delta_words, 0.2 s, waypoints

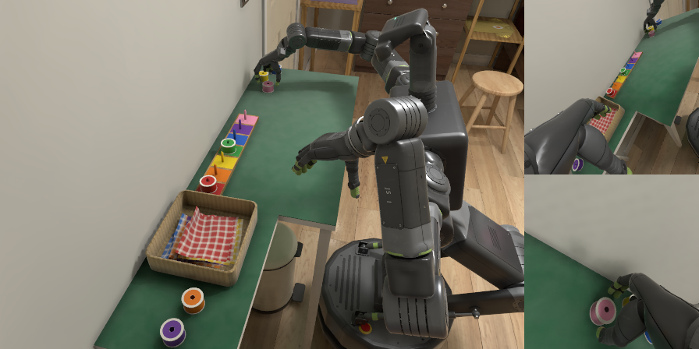R 20 738 1395, 0 100 0, -92 0 39, 62, tips 15 8 124, 24 85 125, 6 85 126, -10 40 66, -21 39 59. L 134 514 564, 0 100 0, 72 0 -70, 96, tips 15 12 123, 21 -106 124, 4 -106 125, -13 -107 122, -28 -104 102. Base. Camera 1598, 0 67 75, 100 1 0

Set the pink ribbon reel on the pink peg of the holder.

R down 14 near 1 tipaway 0 close 1t500500500i500499500m500499500r500500500l500500500 L right 0 B500500500
